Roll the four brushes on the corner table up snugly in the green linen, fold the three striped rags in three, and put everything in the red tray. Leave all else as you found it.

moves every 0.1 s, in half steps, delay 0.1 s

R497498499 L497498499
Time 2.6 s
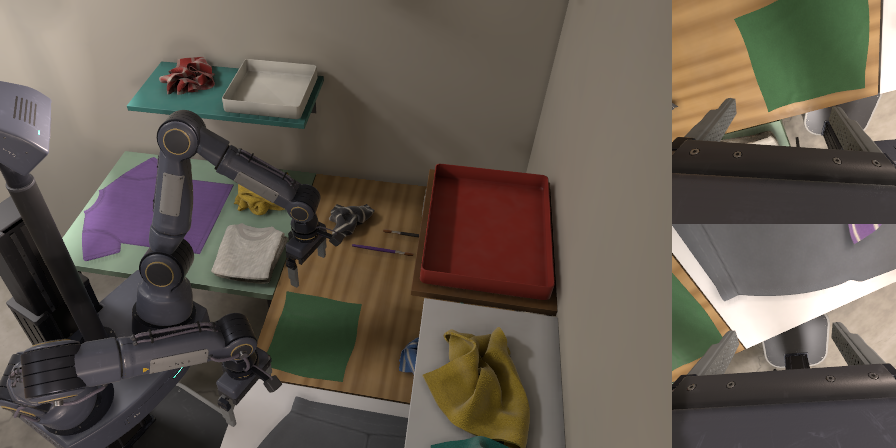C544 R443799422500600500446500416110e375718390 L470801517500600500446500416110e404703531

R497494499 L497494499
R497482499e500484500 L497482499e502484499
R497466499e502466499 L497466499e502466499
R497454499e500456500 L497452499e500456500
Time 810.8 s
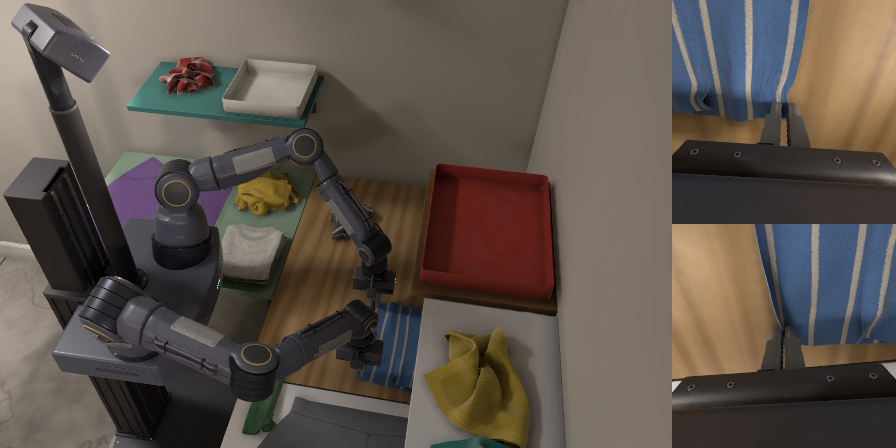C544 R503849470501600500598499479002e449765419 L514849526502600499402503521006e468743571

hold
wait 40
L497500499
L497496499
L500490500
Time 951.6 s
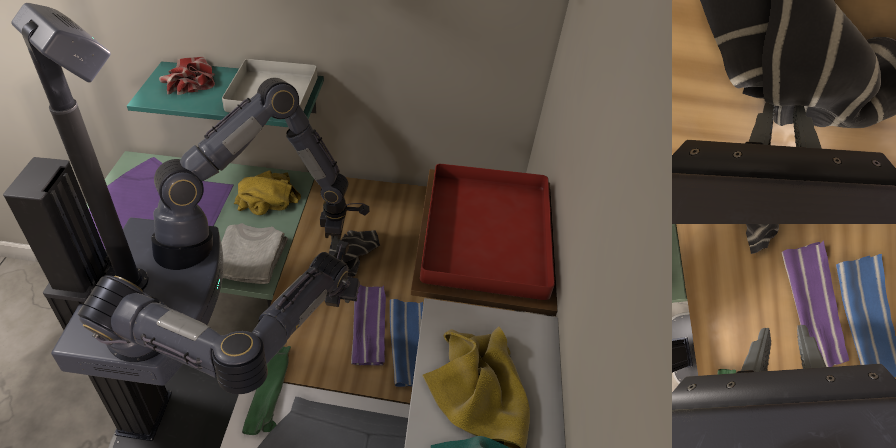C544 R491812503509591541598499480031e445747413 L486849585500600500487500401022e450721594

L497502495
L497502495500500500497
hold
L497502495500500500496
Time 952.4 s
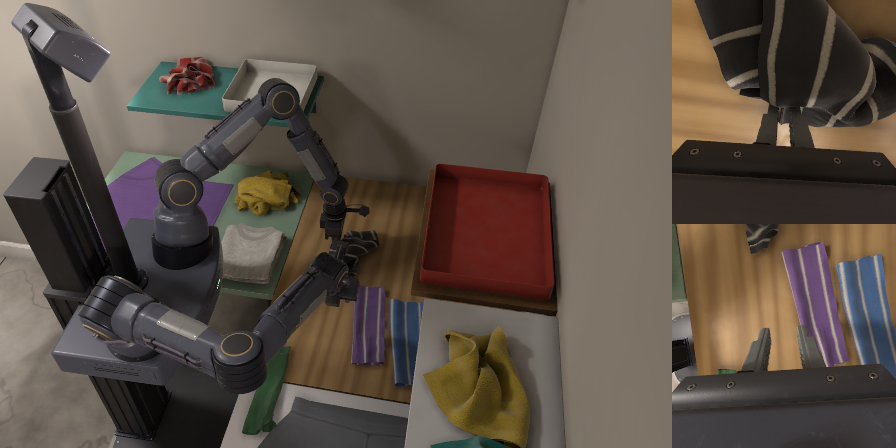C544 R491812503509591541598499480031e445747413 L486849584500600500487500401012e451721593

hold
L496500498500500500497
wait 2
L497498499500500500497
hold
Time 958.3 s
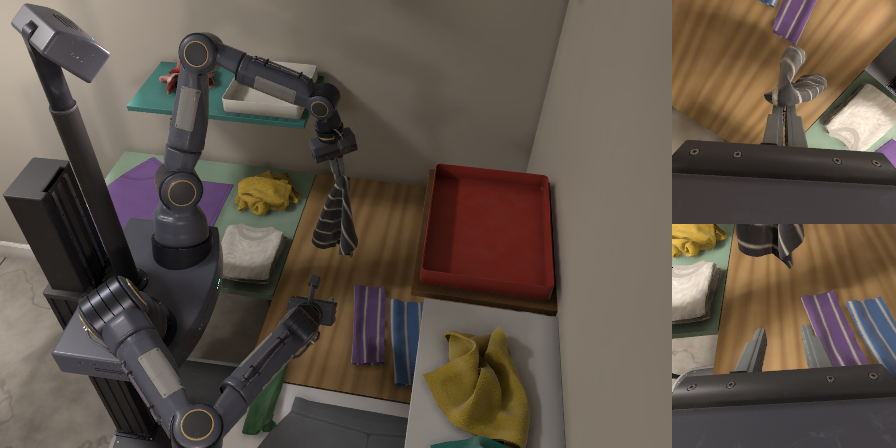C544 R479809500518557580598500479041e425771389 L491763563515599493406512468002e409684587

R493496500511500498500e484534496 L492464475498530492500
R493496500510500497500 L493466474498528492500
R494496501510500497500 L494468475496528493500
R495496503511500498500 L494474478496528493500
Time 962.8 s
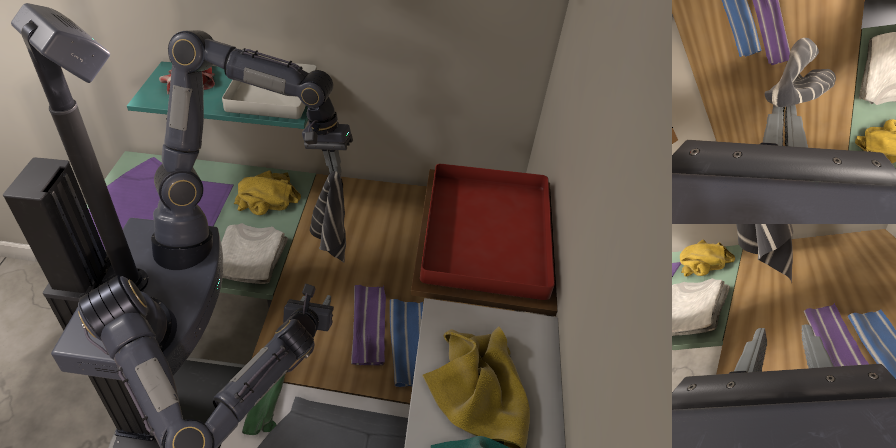C544 R477808501519545587598500479041e419782387 L489751554519597487410522538002e404682586

L498496497511530498500
L498496497511530495500
L496496498511530495500
L496494498510530497500
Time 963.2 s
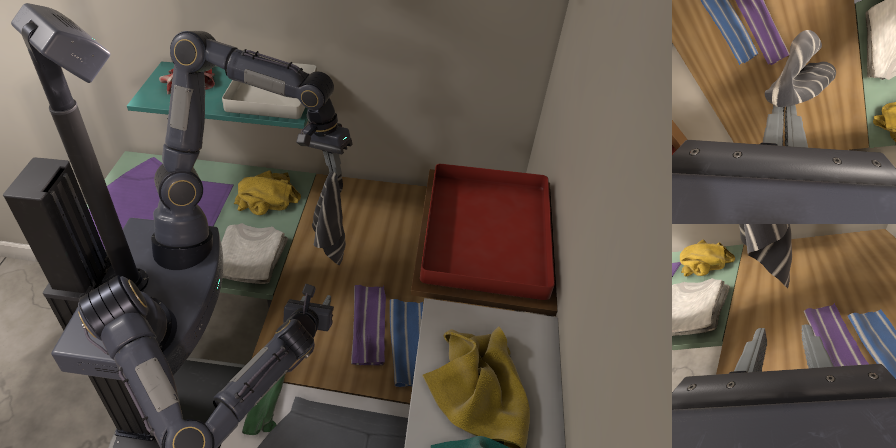C544 R477808501519545587598500479041e419782387 L489750553518598491422520559002e405682586

L498496497510530497500
L498496497510530497500
L496496498511530495500
L497496499510528497500
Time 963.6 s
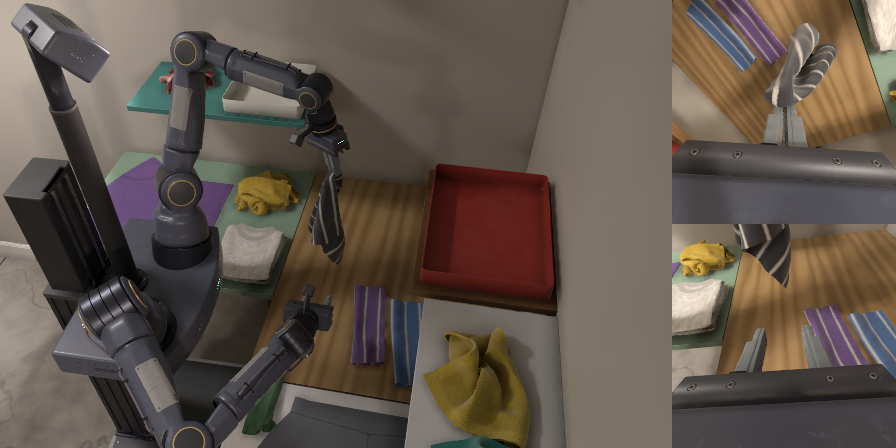C544 R477808501519545587598500479041e419782387 L488750552519598494437517576002e405682586

L497496499506518499500
L497498499
hold
hold
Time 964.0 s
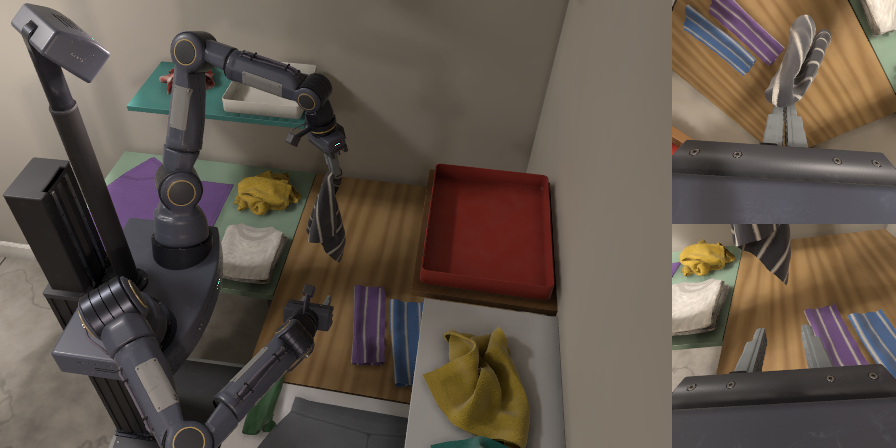C544 R477808501519545587598500479041e419782387 L488749552519598496446514583002e405682586

hold
hold
hold
hold
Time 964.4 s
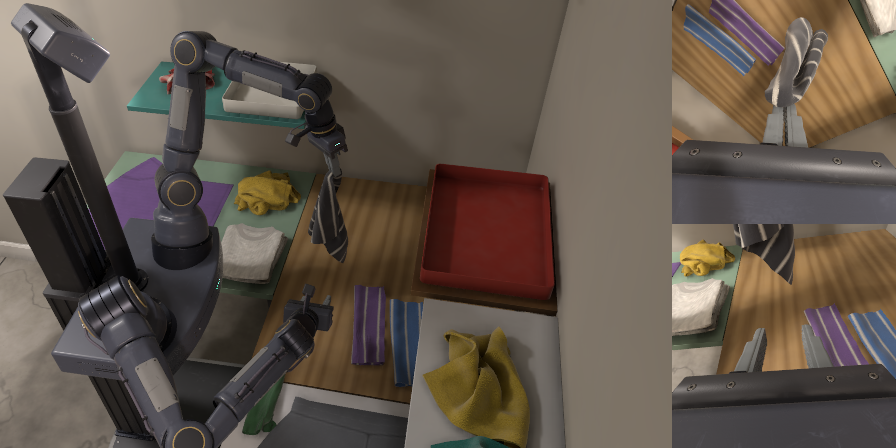C544 R477808501519545587598500479041e419782387 L488749552519598496446514583002e405682586

hold
hold
hold
hold
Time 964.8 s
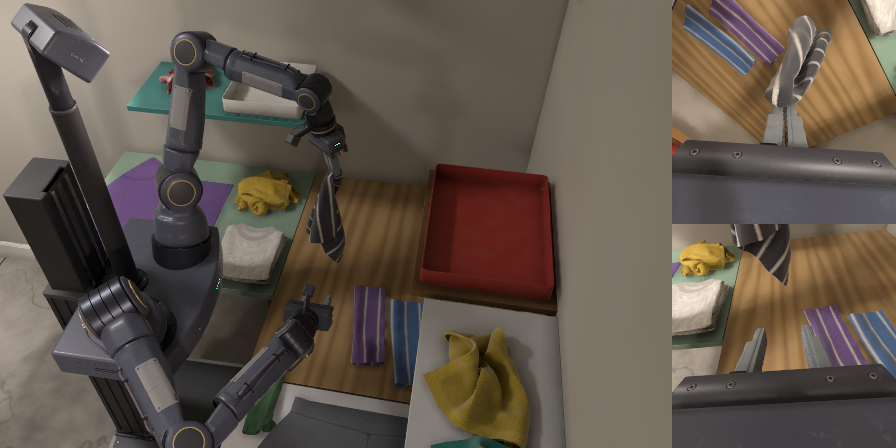C544 R477808501519545587598500479041e419782387 L488749552519598496446514583002e405682586

hold
hold
hold
hold
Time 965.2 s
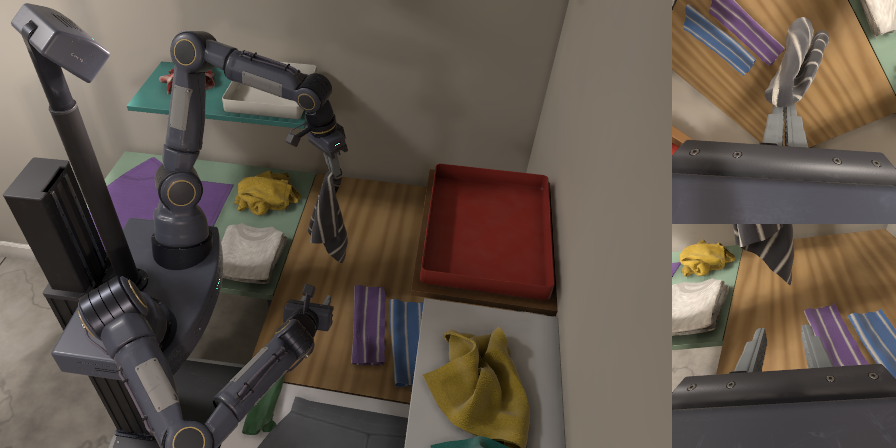C544 R477808501519545587598500479041e419782387 L488749552519598496446514583002e405682586

hold
hold
hold
hold
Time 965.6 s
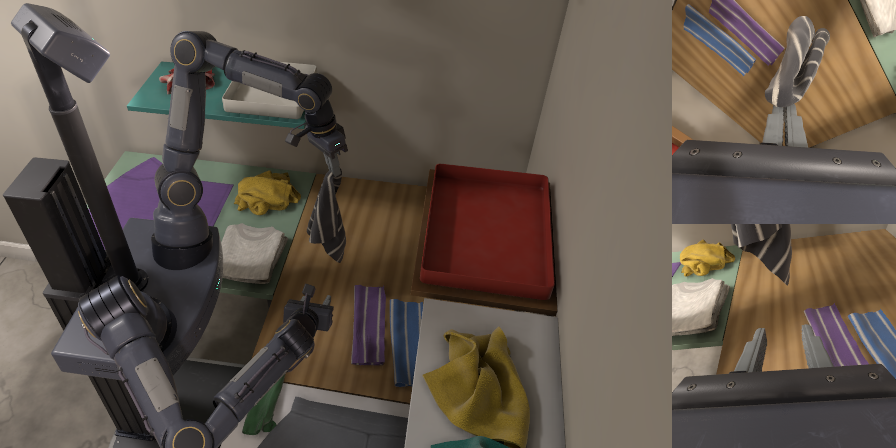C544 R477808501519545587598500479041e419782387 L488749552519598496446514583002e405682586

hold
hold
hold
hold
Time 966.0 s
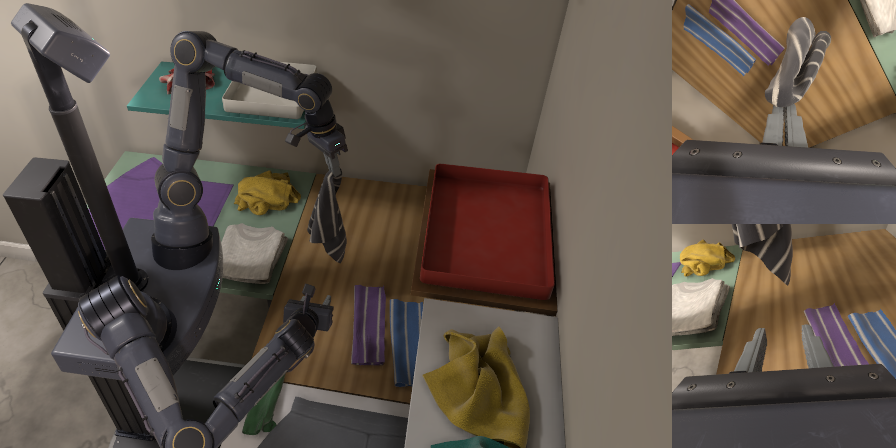C544 R477808501519545587598500479041e419782387 L488749552519598496446514583002e405682586

hold
hold
hold
hold
hold
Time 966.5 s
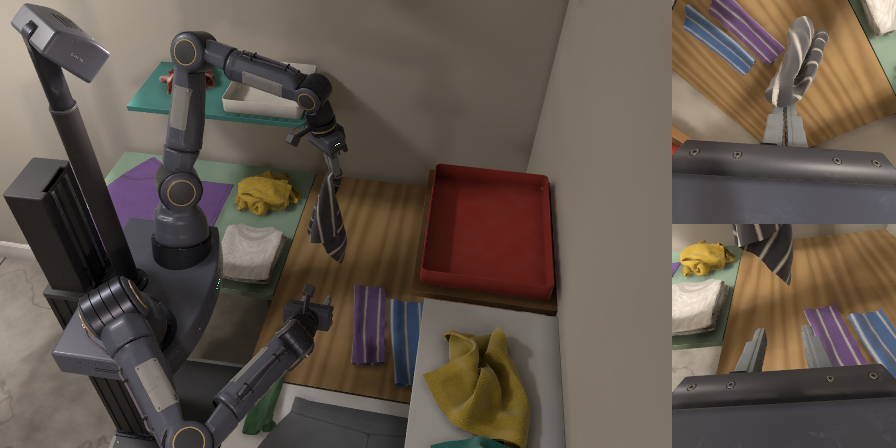C544 R477808501519545587598500479041e419782387 L488749552519598496446514583002e405682586

hold
hold
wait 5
L500498500508500490500
L502496499516500483500
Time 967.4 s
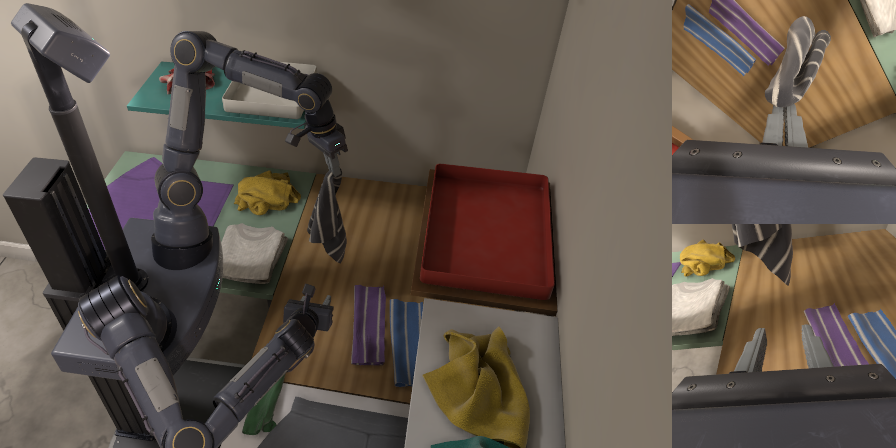C544 R477808501519545587598500479041e419782387 L488749552520598496446514583002e405682586

L502494496520498479500
L503494498520498479500
L504496500517498478500
L504496500517498478500
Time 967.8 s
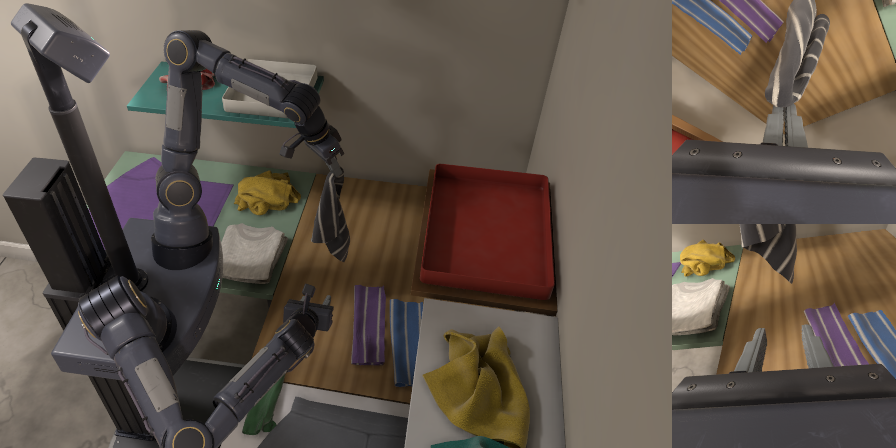C544 R477808501519545587598500479041e419782387 L490749552534593510447510584002e402681584

L504494500520498479500
L503496498520498479500
L502496499518498480500
L503496501518498480500
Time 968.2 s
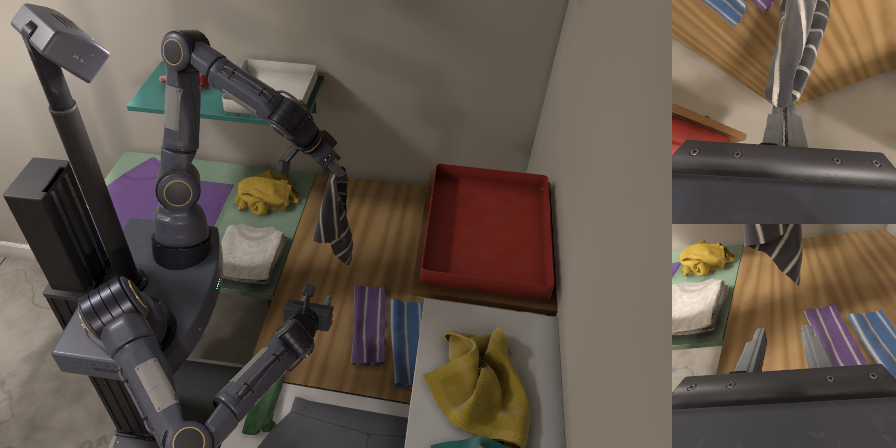C544 R477808501519545587598500479041e419782387 L491748552548585523447507584002e401680583

L504496500518498480500
L503496498518498480500
L502496499520498479500
L503496501520498479500
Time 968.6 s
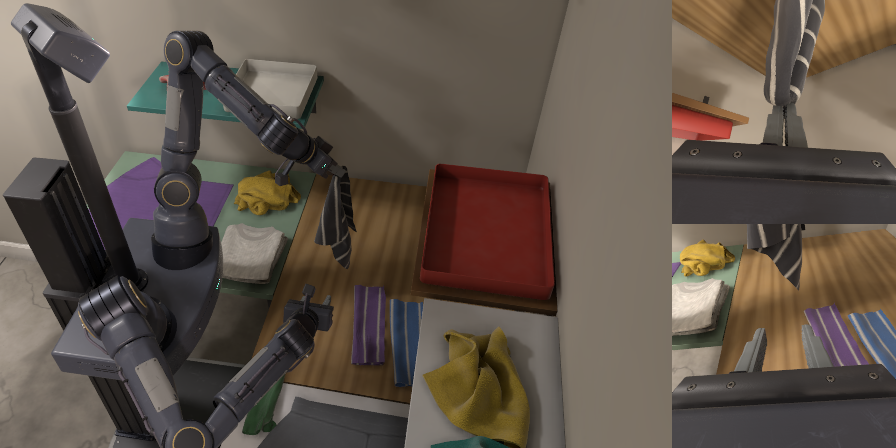C544 R477808501519545587598500479041e419782387 L492747551560572535446504584002e402680582

L504496500518498480500
L504496500517498482500e533508501
L500496500512500488500
L498498501
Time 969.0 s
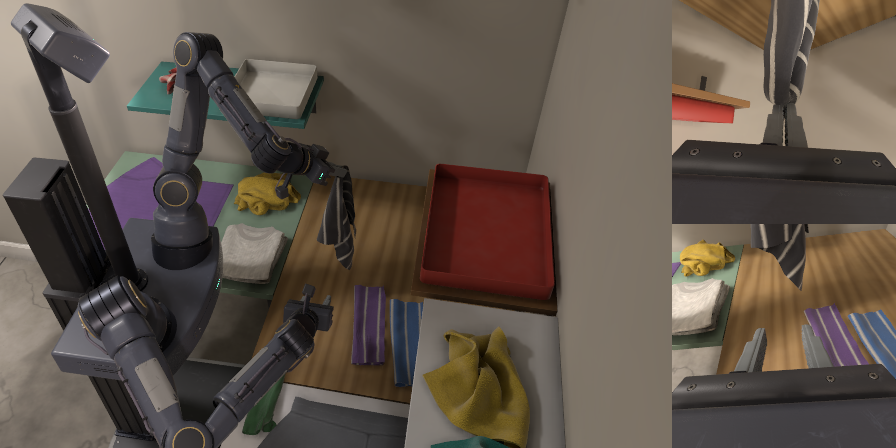C544 R477808501519545587598500479041e419782387 L493747551568558544445500584002e408681581

hold
hold
hold
hold
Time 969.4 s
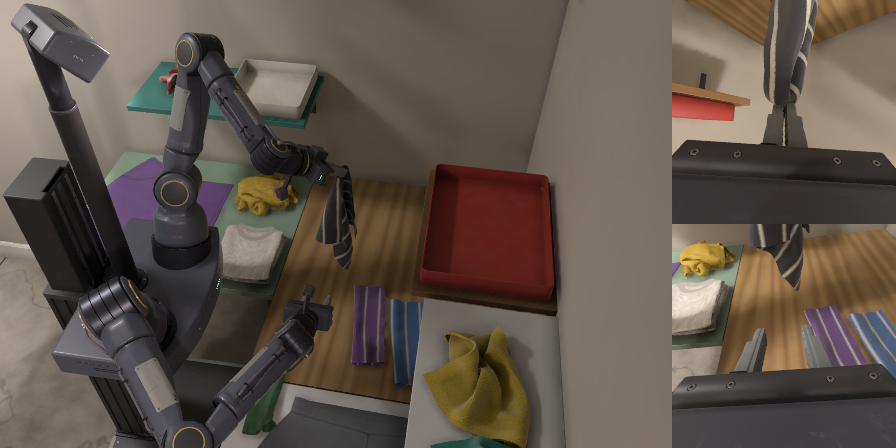C544 R477808501519545587598500479041e419782387 L493747551569557545446500584002e409682582

hold
hold
L498498504
hold
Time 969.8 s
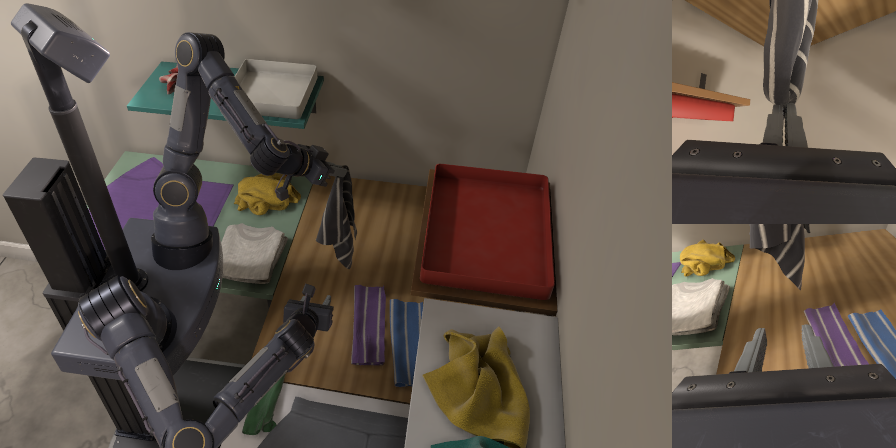C544 R477808501519545587598500479041e419782387 L493747551569557545446500584002e409682582

L498500501
hold
hold
hold
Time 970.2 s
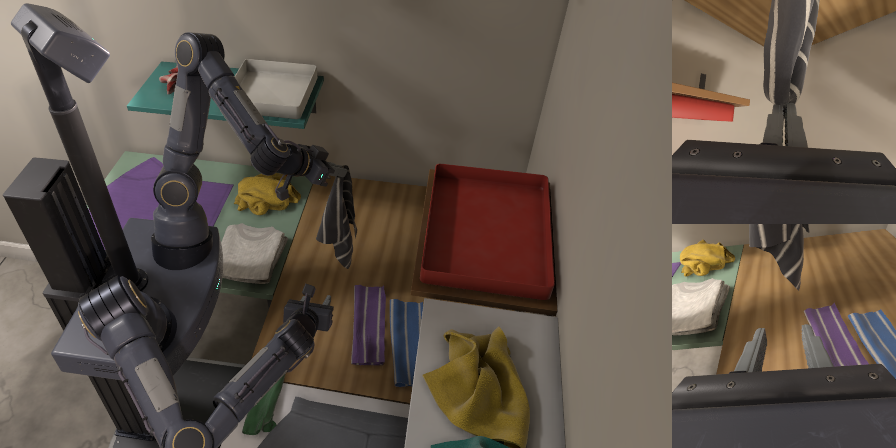C544 R477808501519545587598500479041e419782387 L493747551569557545446500584002e409682582

hold
hold
hold
hold
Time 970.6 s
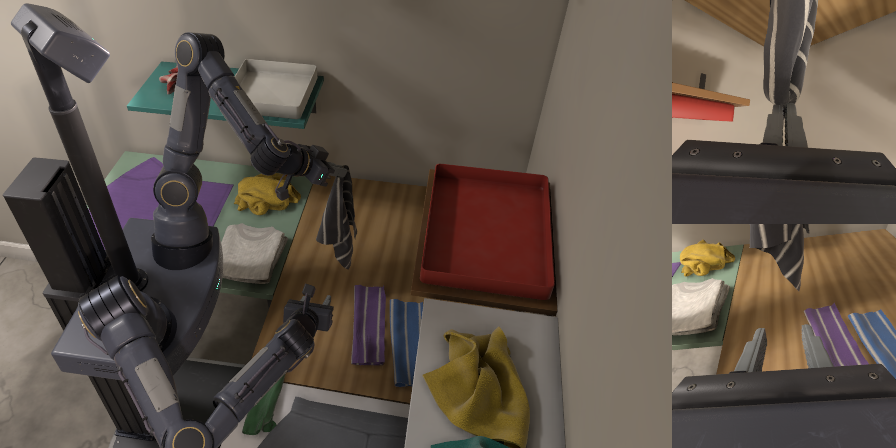C544 R477808501519545587598500479041e419782387 L493747551569557545446500584002e409682582

hold
hold
hold
hold
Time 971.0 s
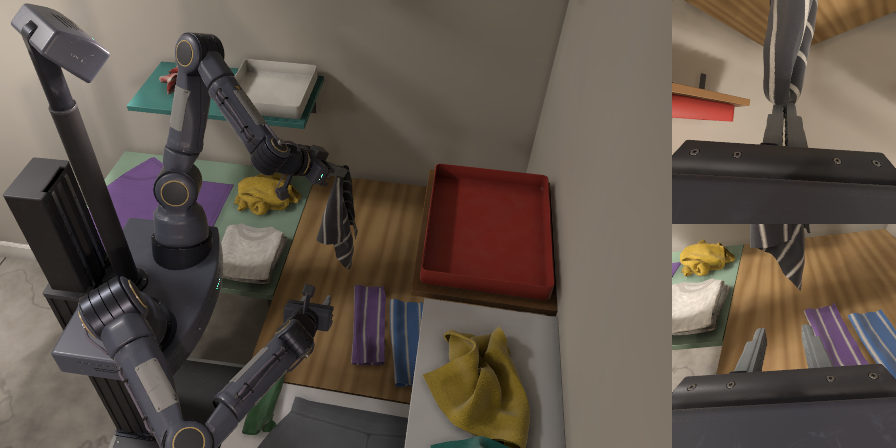C544 R477808501519545587598500479041e419782387 L493747551569557545446500584002e409682582

hold
hold
hold
hold
hold
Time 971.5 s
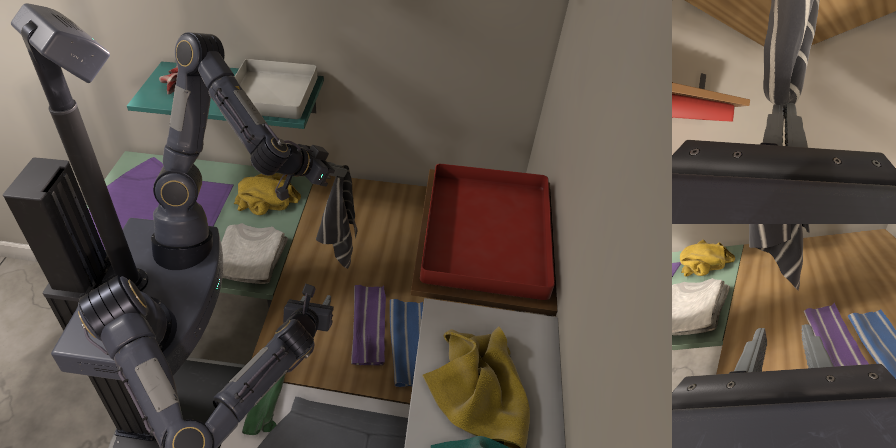C544 R477808501519545587598500479041e419782387 L493747551569557545446500584002e409682582

hold
hold
hold
L495498499493488504500
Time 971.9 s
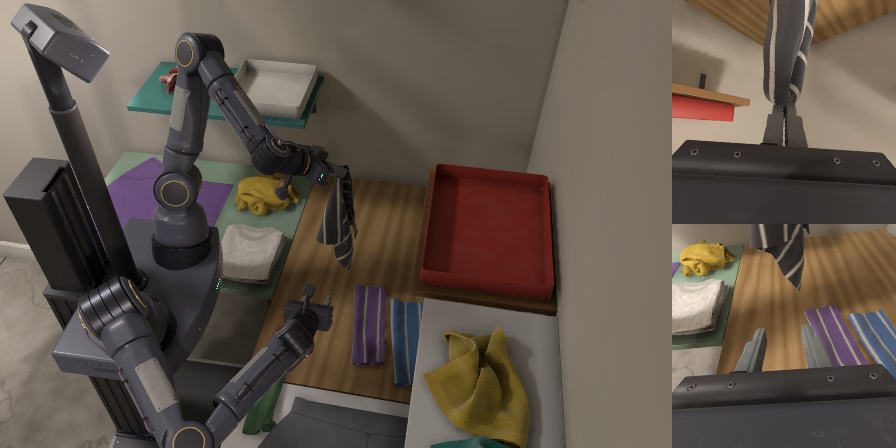C544 R477808501519545587598500479041e419782387 L493747551569557545446500584002e409682582

L492498498486476508500
L491500496484472512500
L490502495482472513500
L488500496482472513500
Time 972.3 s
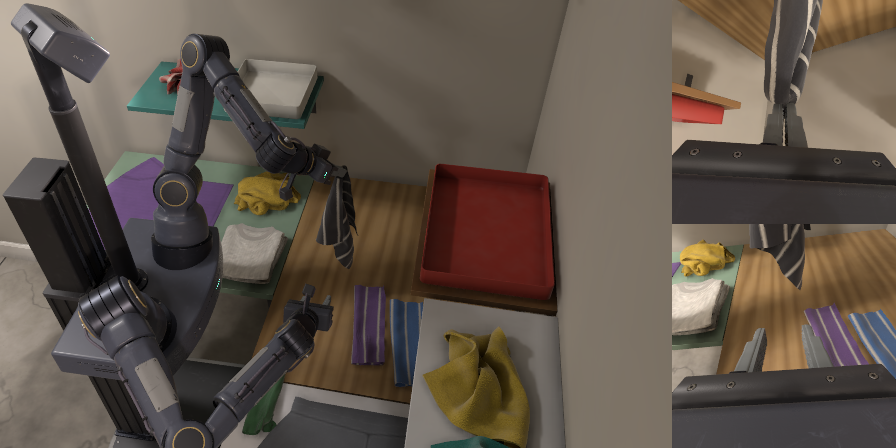C544 R477808501519545587598500479041e419782387 L492747551559564549435503576002e413683581

L488500496484472512500
L488500496484472512500
L490502495484470512500
L490500495484472512500
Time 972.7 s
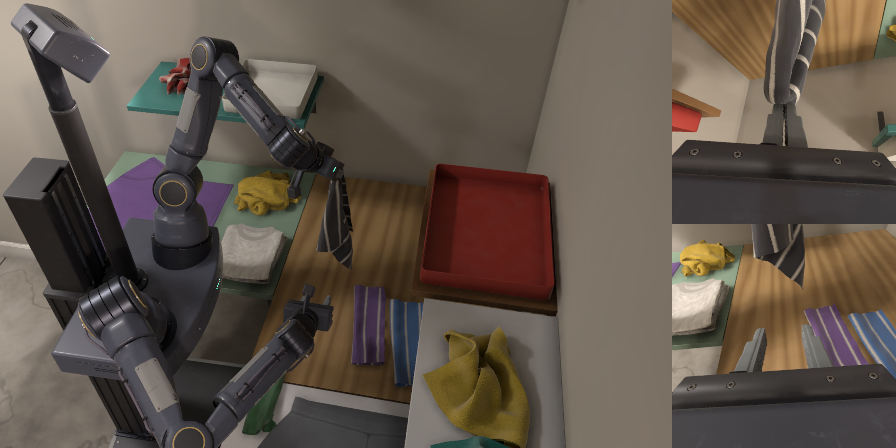C544 R477808501519545587598500479041e419782387 L490747549542576550420505560002e418684580

L488500496484472512500
L488500496484472512500
L491502496483472510500
L491502496483472510500
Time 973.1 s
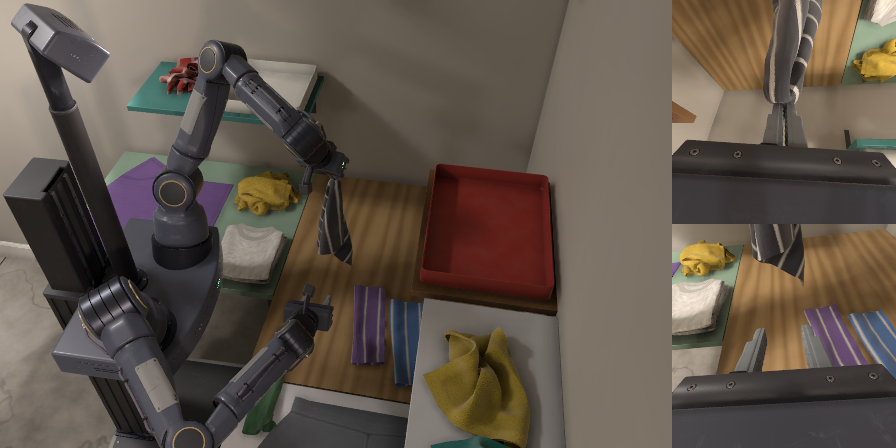C544 R477808501519545587598500479041e419782387 L488748548525585547409503541002e423686578

L492500498483472510500
L492500498487468506500
L493500497491466501500
L493500497495466499500e518510499
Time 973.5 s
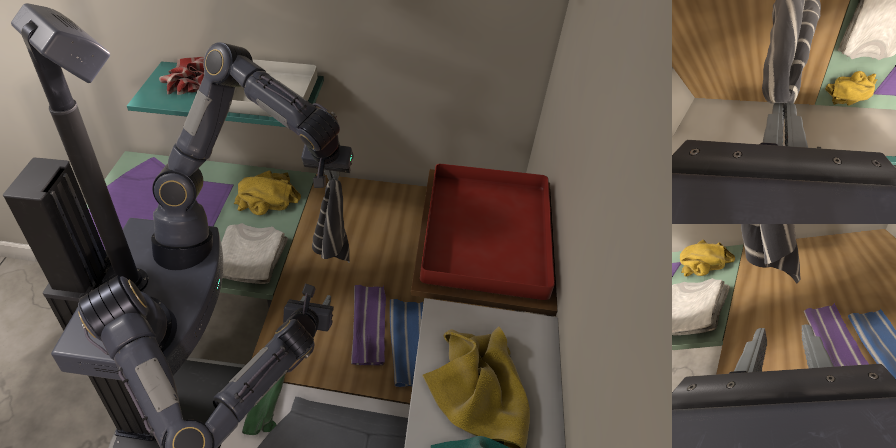C544 R477808501519545587598500479041e419782387 L487748547509591541402501520002e426687578

L493500497493466497500
L495500499493466497500
L495500499495464496500
L495500499495464496500
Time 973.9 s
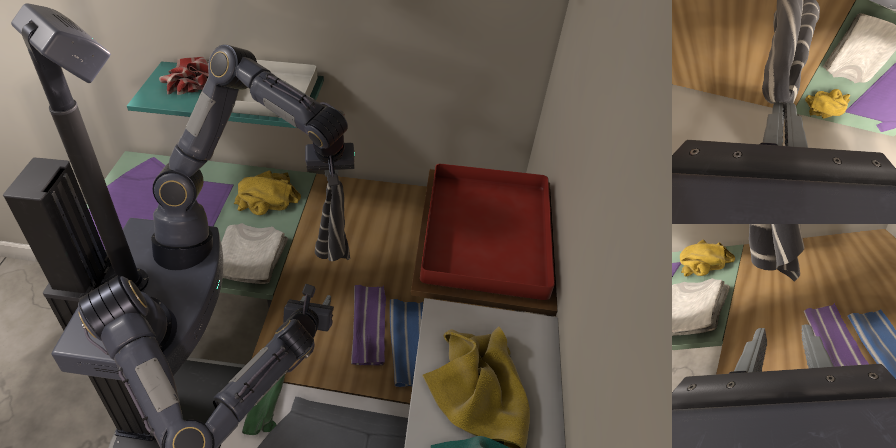C544 R477808501519545587598500479041e419782387 L486748547501593538400503495002e428689578

L493500497493466497500
L493500497493466497500
L495500499493466497500
L495500499493464497500
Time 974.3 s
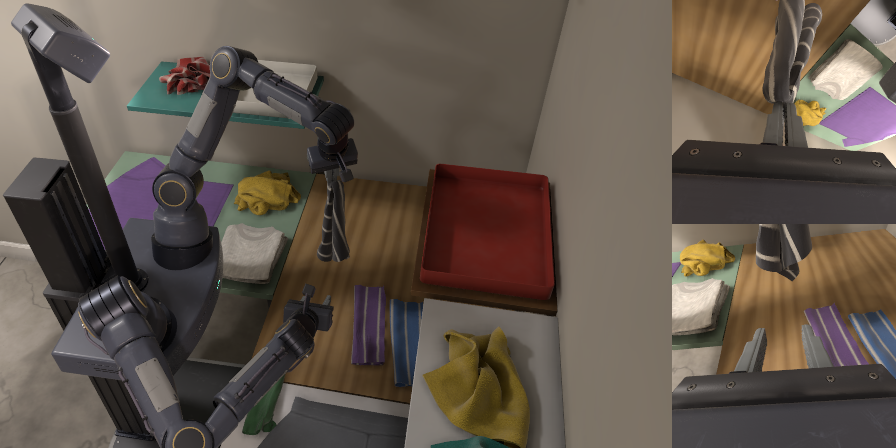C544 R477808501519545587598500479041e419782387 L486749546494594533405505469002e429689577

L495500499493466497500
L496500498492466495500
L495500499492464495500
L495500499493464497500
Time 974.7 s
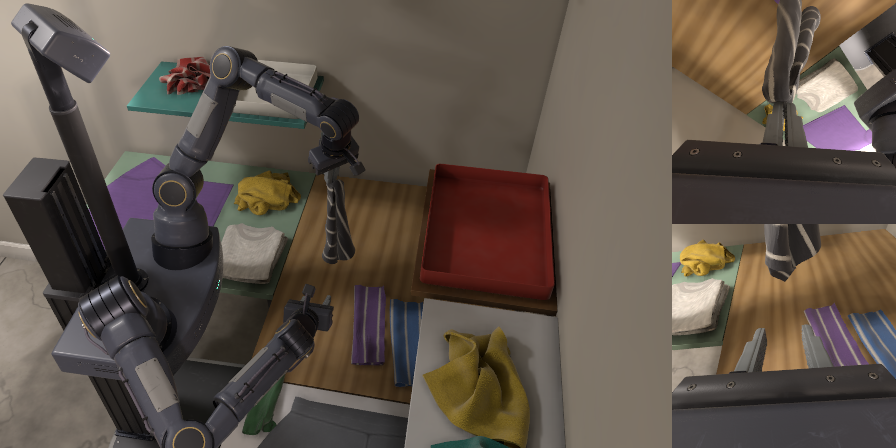C544 R477808501519545587598500479041e419782387 L485749546489596526416505446002e429689577

L496500498493466497500
L496500498493466497500
L495500499493466497500
L496498498493466497500
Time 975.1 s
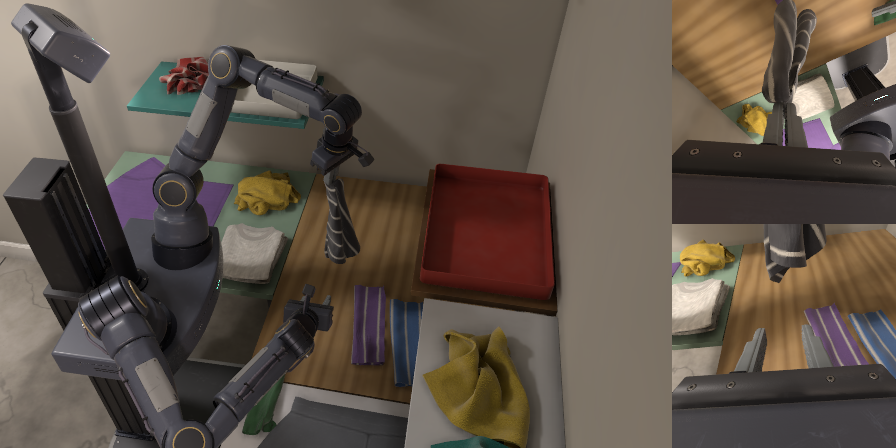C544 R477808501519545587598500479041e419782387 L484749545485597518434503425002e428688578

L496498498495466496500
L497498499495466496500
L496500498493466497500
L498500497494466501500
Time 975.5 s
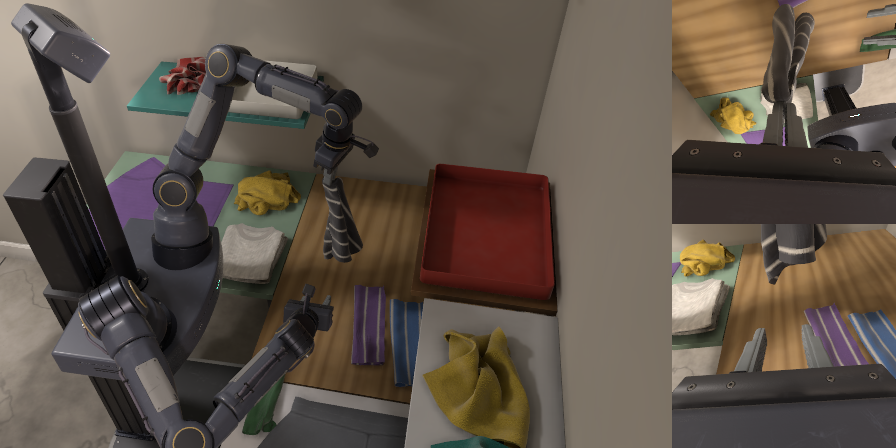C544 R477808501519545587598500479041e419782387 L484749545484598510454502411002e426688579

L498498497495466508500e513508506
L498498497495466510500
L498500497496466509500
L497498495496466509500
